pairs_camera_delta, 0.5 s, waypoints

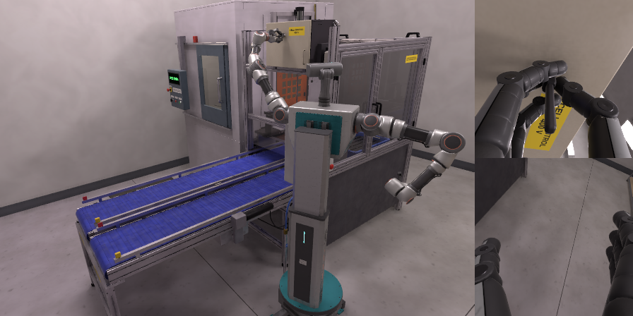R 965 192 1803, 63 18 75, 77 -12 -62, 126, tips 0 -75 145, 23 74 147, 0 74 147, -23 74 147. L 334 -937 2384, 78 -29 55, -21 -96 -21, 10, tips 0 8 144, 23 5 141, 0 -20 147, -23 4 142. Base. Camera 1929, -4 -93 -37

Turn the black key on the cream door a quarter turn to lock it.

R: position x=+1 y=+0 z=+1 rotation rx=+0.0 ry=+0.0 rz=+0.0 | L: position x=+0 y=+5 z=+2 rotation rx=-0.1 ry=+0.1 rz=+0.1 grip=+15 thumb thumb_x=+0 thumb_y=+11 thumb_z=+0 index index_x=+0 index_y=-16 index_z=+3 middle middle_x=+0 middle_y=-9 middle_z=+0 ring ring_x=+0 ring_y=-15 ring_z=+3 | base forward=+0 left=+0 turn_left=+0.0
